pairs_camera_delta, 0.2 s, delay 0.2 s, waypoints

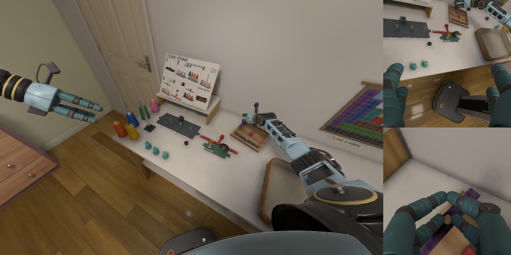R 374 -67 863, -1 -11 99, 100 1 1, 0, tips 19 -7 131, 19 6 130, -19 13 131, -19 -11 132. L -310 -50 404, 69 28 66, 63 21 -75, 112, tips 19 66 131, 19 -66 131, -19 -66 131, -19 66 131. Base. Camera 696, 0 -68 -73

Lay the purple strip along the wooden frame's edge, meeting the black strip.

R: position x=-1 y=+32 z=+37 rotation rx=+0.0 ry=+0.6 rz=+0.4 thumb thumb_x=+0 thumb_y=+2 thumb_z=-1 index index_x=+0 index_y=-3 index_z=-1 middle middle_x=+0 middle_y=-6 middle_z=-2 ring ring_x=+0 ring_y=+7 ring_z=-3 | L: position x=+0 y=+0 z=+0 rotation rx=+0.1 ry=+0.1 rz=+0.0 | base forward=+0 left=+0 turn_left=+0.0
